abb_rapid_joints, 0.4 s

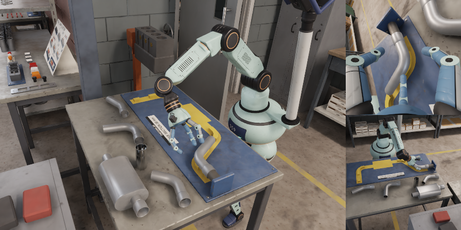R joints -7 32 80 48 71 52, 516 245 96, -14 71 -69, 33 -63 -70, 90, tips 0 -53 146, 46 26 146, -46 26 146. Torso joints 194. Base. Camera 1010 924 748, -43 -73 -53, -87 49 4
MoveAbsJ [-6.9,31.8,79.9,48.1,70.5,51.7], vmax, fine, tool0;
g_MoveTo 90.0;
Set_thumb [0.0,-53.2,146.1];
Set_index [45.8,26.3,146.5];
Set_middle [-45.9,26.4,146.4];
Set_torso [194.2];
Set_base [0.0,0.0,0.0];

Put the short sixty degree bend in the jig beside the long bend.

MoveAbsJ [-7.3,20.9,101.6,76.2,49.8,49.3], vmax, fine, tool0;
g_MoveTo 90.1;
Set_thumb [0.0,-53.4,146.3];
Set_index [45.8,27.0,146.2];
Set_middle [-46.3,26.7,146.2];
